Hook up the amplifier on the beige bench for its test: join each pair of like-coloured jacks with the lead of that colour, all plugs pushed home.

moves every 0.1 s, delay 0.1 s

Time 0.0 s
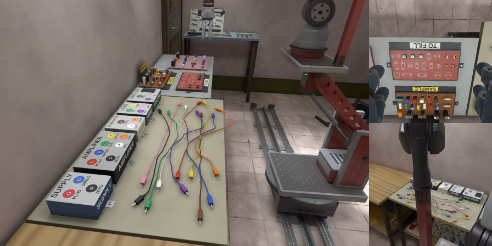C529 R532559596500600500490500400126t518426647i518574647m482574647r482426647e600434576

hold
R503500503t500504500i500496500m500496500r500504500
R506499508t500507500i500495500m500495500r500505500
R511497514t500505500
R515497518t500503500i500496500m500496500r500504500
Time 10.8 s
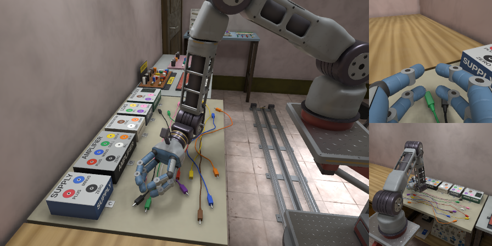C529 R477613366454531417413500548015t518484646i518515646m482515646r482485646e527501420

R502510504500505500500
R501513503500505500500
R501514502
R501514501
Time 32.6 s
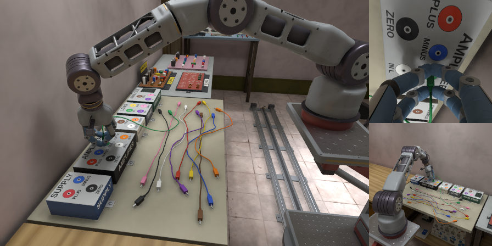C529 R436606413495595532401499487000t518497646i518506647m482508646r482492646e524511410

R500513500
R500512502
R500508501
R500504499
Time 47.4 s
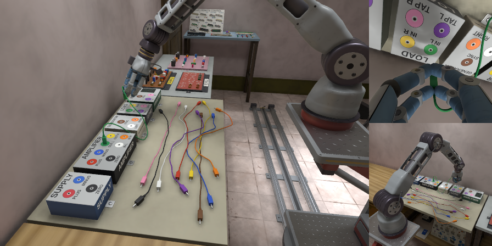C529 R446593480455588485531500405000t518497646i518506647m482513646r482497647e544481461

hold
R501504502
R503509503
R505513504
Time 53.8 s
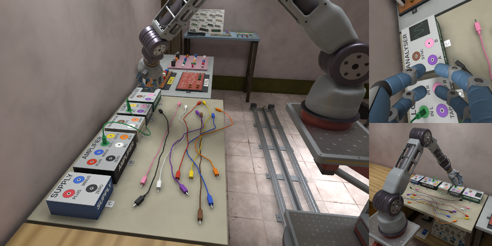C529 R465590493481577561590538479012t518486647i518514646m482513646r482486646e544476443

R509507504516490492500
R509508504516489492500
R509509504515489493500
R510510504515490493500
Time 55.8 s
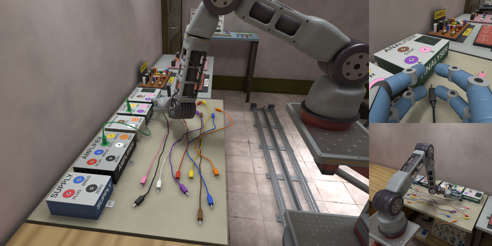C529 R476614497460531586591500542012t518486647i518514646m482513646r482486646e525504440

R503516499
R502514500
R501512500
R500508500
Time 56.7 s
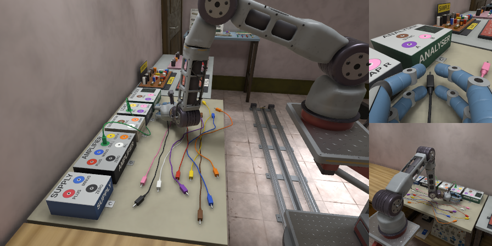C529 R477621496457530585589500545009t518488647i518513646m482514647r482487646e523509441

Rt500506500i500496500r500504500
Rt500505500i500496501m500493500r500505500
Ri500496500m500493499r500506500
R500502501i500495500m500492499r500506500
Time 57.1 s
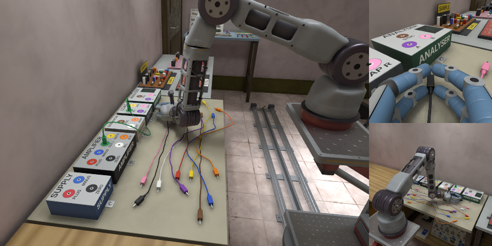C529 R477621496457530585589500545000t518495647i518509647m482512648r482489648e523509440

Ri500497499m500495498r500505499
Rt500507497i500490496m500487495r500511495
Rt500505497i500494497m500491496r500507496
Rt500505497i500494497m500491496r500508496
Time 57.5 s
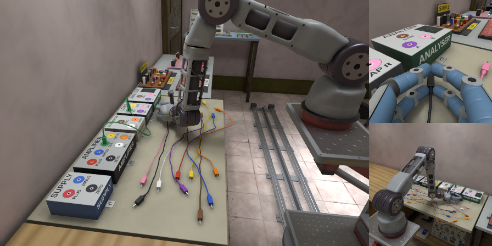C529 R477621496457531585589500545000t518495647i518507647m482510648r482490647e523509441

R500502500499500500500t500505498r500507497
R500500501496500498500
R499498502493500496500t500504498
R499498502491500496500t500504498
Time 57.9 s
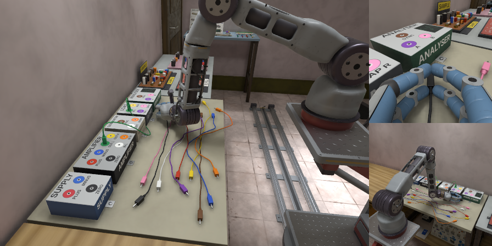C529 R477621497458536583589500545000t518496647i518508647m482510647r482490647e524506442

R499498501492500496500i500495498
R500499501495500497500
R500499500497500499500
R500498500498500499500t500503498
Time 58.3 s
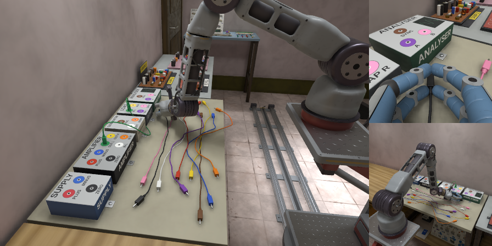C529 R477621497459544580589500545000t518495647i518508647m482510647r482490647e527502443

R500494500497500499500
R501490499
R503486497
R505482492499503501500i500496498
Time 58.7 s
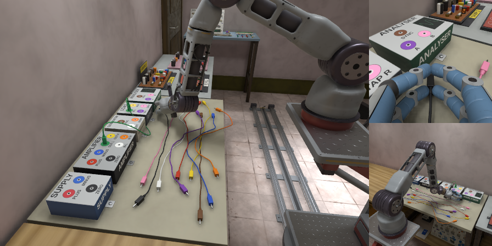C529 R477617496460546579589500545000t518495646i518508647m482510647r482490647e529497443

R506478487498506504500
R506476481497510507500
R506476478496513509500
R505477474495515511500
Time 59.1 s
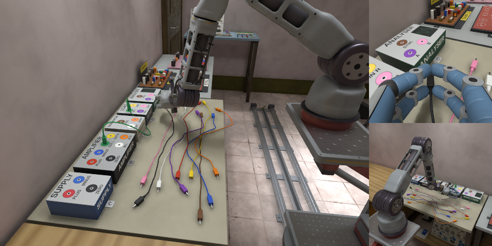C529 R480608490466546582594510534000t518495646i518508646m482510647r482490647e533489436

R504480472495516511500
R502482471495516511500t500506497i500491496m500487495r500512495
R501484471495516511500t500508496i500489495m500486494r500513494
R501485471495516511500t500509496i500488494m500485493r500515493
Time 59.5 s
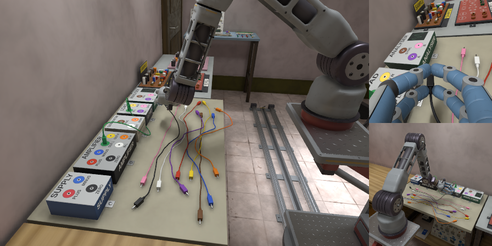C529 R481600478477548585596527511000t518496646i518507646m482509647r482490647e536484426

R500487471495516511500t500510496i500486494m500484493r500516493
R499488471494516511500t500510496i500485494m500483492r500517493
R499489471494516511500t500511495i500484493m500482492r500517492
R498489472495516511500t500513494i500482491m500481490r500518491
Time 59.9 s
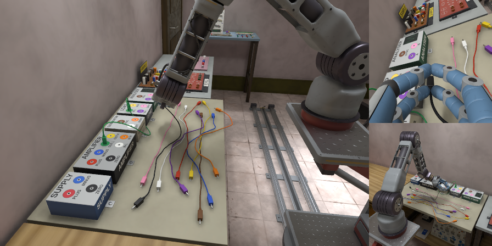C529 R482595466488552585590542487000t518496646i518507646m482508647r482492647e538482419

R498491472495516511500i500481490m500480489r500520490
R498492473495516511500t500514493i500479489m500479489r500521489
R497492472495516511500t500515492i500478488m500477488r500522488
R496493473495516511500t500516492i500477488m500476487r500523488
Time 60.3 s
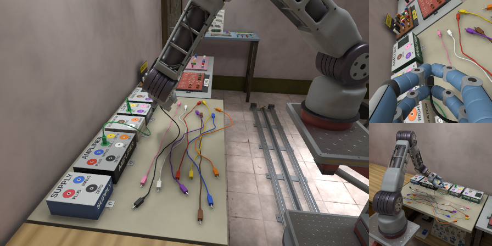C529 R481591455498557582577554465000t518497646i518507646m482508647r482492647e540482414

R496494474495516511500t500516491i500476487m500475486r500524487
R496494475495516511500t500517491i500475486m500474486r500526486
R496494475495516511500t500518490i500473485m500473484r500527485
R495495475494516511500t500519489i500472484m500472483r500528484
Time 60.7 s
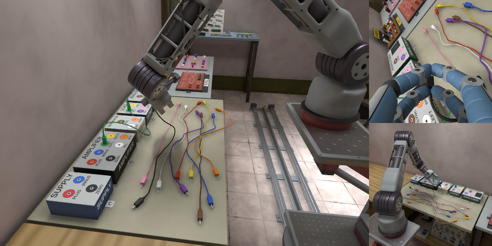C529 R480589444507563577557561445000t518497646i518507646m482508647r482492647e540482410

R495496476494516511500i500471483m500471483r500529483
R494496476495515511500t500520488i500470482m500470481r500530482
R494496476495515511500t500521487i500469481m500469480r500531481
R494497477495516511500t500522487i500468480m500468479r500532480
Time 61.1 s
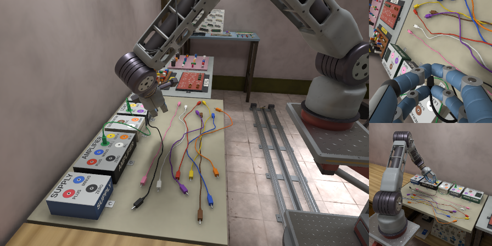C529 R478588434513570570534564431000t518497646i518507646m482508647r482492647e540483408

R494497478495516512500t500522486i500467479m500467478r500533479
R493498479495516511500t500523485i500466478m500466477r500534478
R493497479495516511500t500524485i500465477m500465476r500535477
R492498480496516511500t500524484i500464476m500464475r500536476
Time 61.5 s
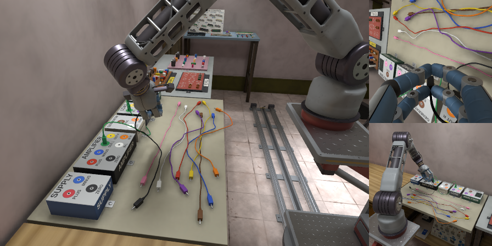C529 R475587425516577562506561421000t518497646i518507646m482508647r482492647e540484406

R492498479497516511500t500525484i500463475m500463474r500537475
R491500480499516511500t500526483i500463474m500462473r500538474
R492500480500517511500t500526482i500462472m500461471r500539472
R491500482500517511500t500527481i500461471m500460470r500540471
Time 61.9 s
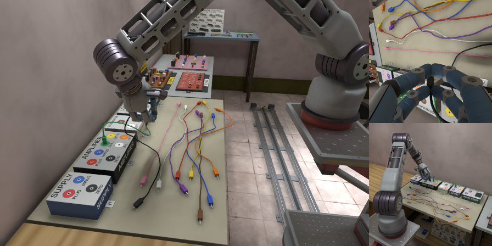C529 R472586416517581556478559422000t518498646i518507646m482508647r482492647e538487404

R491500483500517511500t500528481i500460470m500459469r500540470
R490501483500517511500t500528480i500459469m500458468r500541469
R490501483500517511500t500529480i500458468m500458467r500542468
R489500484499517511500t500529479i500458467m500457466r500543467
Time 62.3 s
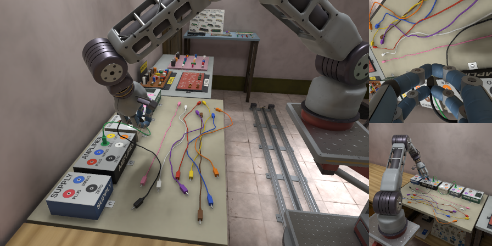C529 R468587409517584552451553431000t518498646i518507646m482507647r482492647e537490402

R489501485499516511500t500530478i500457465m500456464r500544465
R489501486500516511500t500531477i500456464m500455463r500544464
R489502487500517510500i500455463m500455462r500545463
R488502488500517510500t500532476i500455462m500454461r500546462
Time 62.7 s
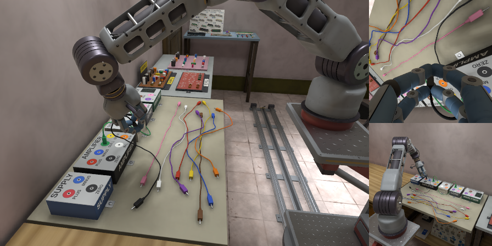C529 R463587403516587547429544445000t518498646i518507646m482507647r482492647e535494400

R488503489500517511500
R488501490500517511500
R487502491500517511500
R487503492500517511500
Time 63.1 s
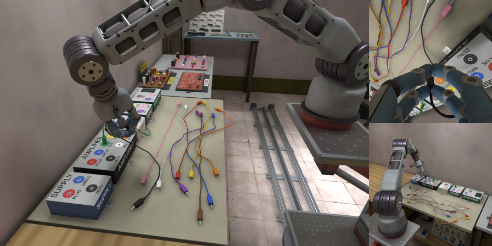C529 R458588399514589544412532464000t518498646i518507646m482507647r482492647e533498399

R487503492500516511500
R487503494500516511500
R486504495500517511500
R486503496499517511500
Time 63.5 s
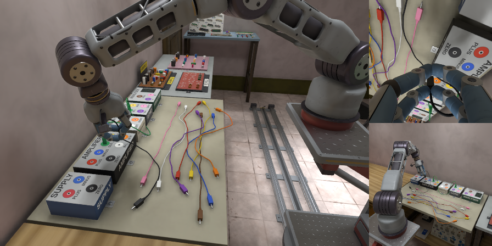C529 R453589396510591541402517486000t518498646i518507646m482507647r482492647e531502398

R486504497499516510500
R491502498500510507500
hold
R500500500
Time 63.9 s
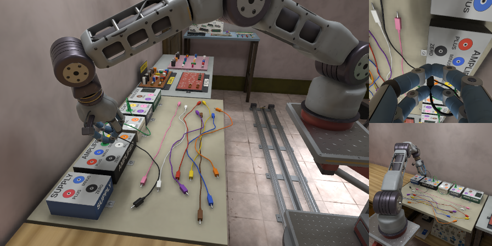C529 R449590395507592539400507501000t518498646i518507646m482507647r482492647e530505398

hold
R500500500500500500500
hold
R498501500500502501500
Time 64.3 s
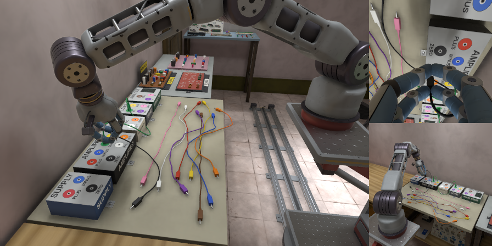C529 R449590395507592539400507501000t518498646i518507646m482507647r482492647e530505399

R494502500500507504500
R491504500500509506500
R490505500500507505500
R491504501500504503500
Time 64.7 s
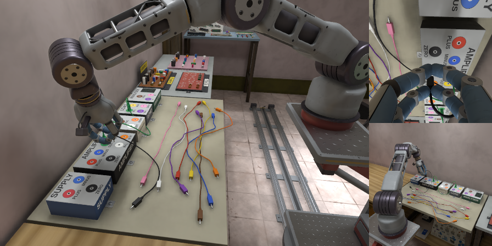C529 R446592395505592538401501511000t518498646i518507646m482507647r482492647e529507399

hold
hold
hold
R500505496
R499509493
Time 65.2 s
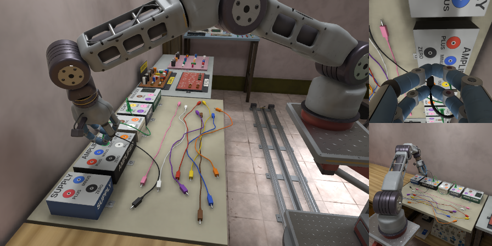C529 R444592395505592538401500513000t518498646i518507646m482507647r482492647e528509399

R499514492
R499514494500500501500
R499515496
R500513498
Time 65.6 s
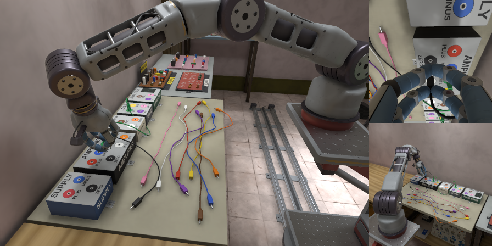C529 R444598392504592538401499512000t518498646i518507646m482507647r482492647e527513397

R500511499
R500508499
R500507500
R500506500
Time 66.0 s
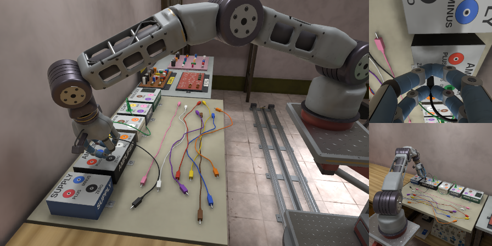C529 R444602391504592538401499512000t518498646i518507646m482507647r482492647e527515396

R500506500
R500507500
hold
hold
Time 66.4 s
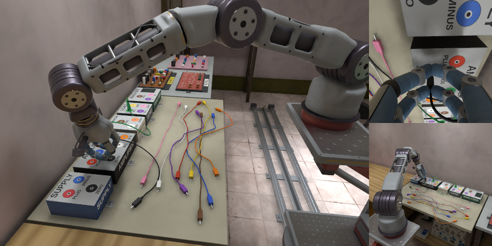C529 R444603391504592539401499512000t518498646i518507646m482507647r482492647e526516396

R500506501
hold
hold
R500501501
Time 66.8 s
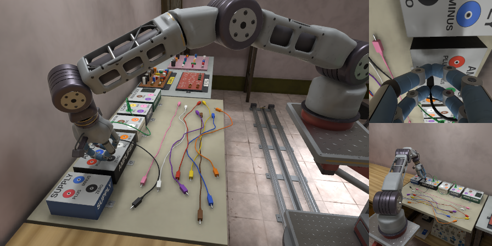C529 R444603391504592539401499512000t518498646i518507646m482507647r482492647e526517396

R500497501
R500496499
R500496497
R500500497
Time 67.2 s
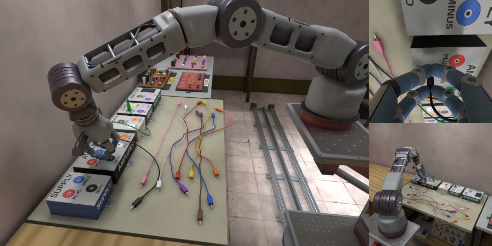C529 R444602391504592538401499513000t518498646i518507646m482507647r482492647e527516396

R500504499
R499507500
R500507500
R500507500
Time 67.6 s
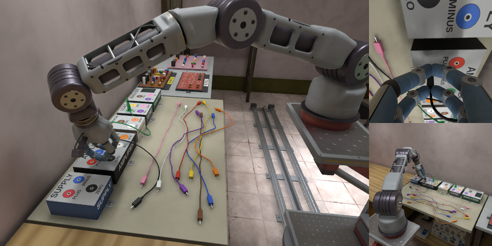C529 R444603390504592538401499512000t518498646i518507646m482507647r482492647e526517396

hold
hold
hold
R500501501
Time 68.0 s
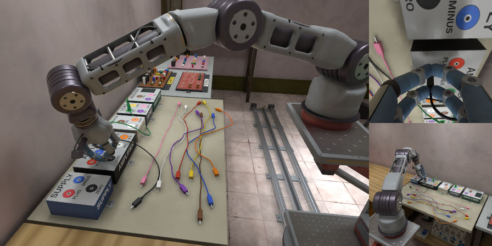C529 R444603390504592539401499512000t518498646i518507646m482507647r482492647e526517395

R500497502
R500496505
R501496506
R501500505
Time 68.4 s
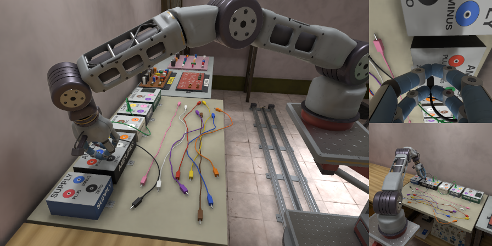C529 R444602392504592538401499512000t518498646i518507646m482507647r482492647e527515397

R500503502
R500507501
R500508500
hold
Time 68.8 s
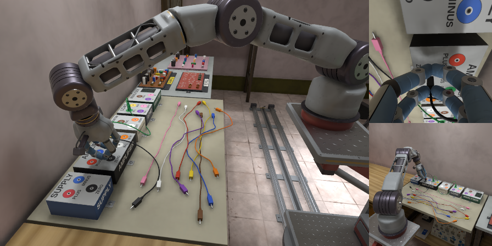C529 R444603392504592538401499512000t518498646i518507646m482507647r482492647e526515397

hold
hold
R500501501498500500500
R500496501496500500500
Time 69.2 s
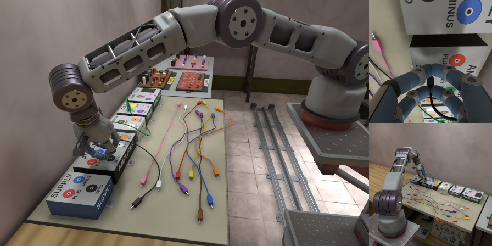C529 R444603392504592538401499512000t518498646i518507646m482507647r482492647e526515397

R500494498494500501500
R499495494494500501500
R499500495496500500500
R500504498498500500500
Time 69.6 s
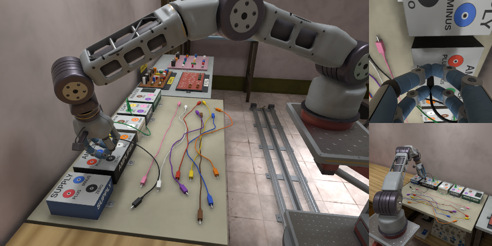C529 R444602391503595532401499512000t518498646i518507646m482507647r482492647e527512398

R501507499
R500506499
R500506500
hold
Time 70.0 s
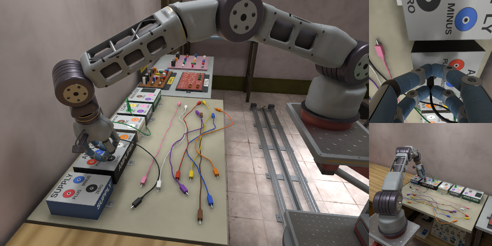C529 R444604390503595532401499512000t518498646i518507646m482507647r482492647e527513398

hold
R500506501
R501509502
R501511503
R501513504
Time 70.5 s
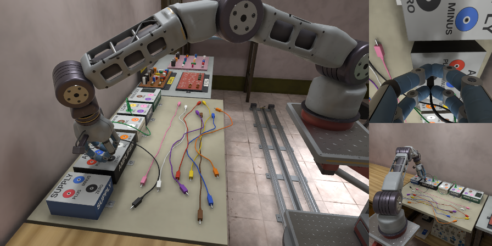C529 R444604391503595532401499512000t518498646i518507646m482507647r482492647e527513398

R501514503
R502515503
R502517503
hold
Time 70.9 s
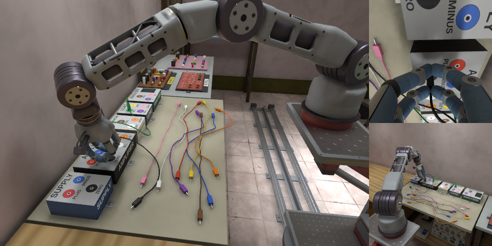C529 R444605391502595532401498512000t518498646i518507646m482508647r482492646e527513398

R502517502
R502513500
R501513500
R500513500
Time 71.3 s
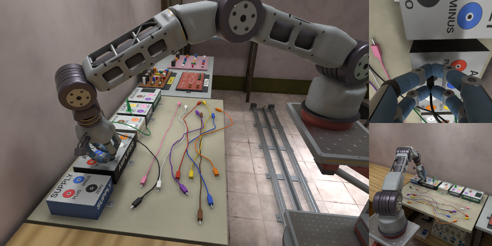C529 R444606392503595532401498512000t518498646i518507646m482508647r482492646e526514398

R501513502
R501513503
R501509502
R500505501
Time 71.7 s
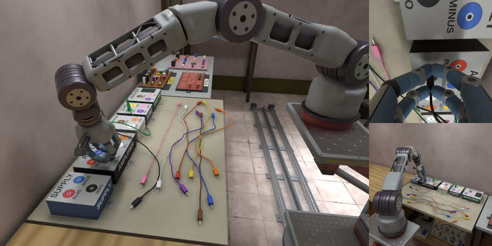C529 R444606392503595532401499512000t518498646i518507646m482507647r482492646e526514398

R500504500
hold
hold
hold
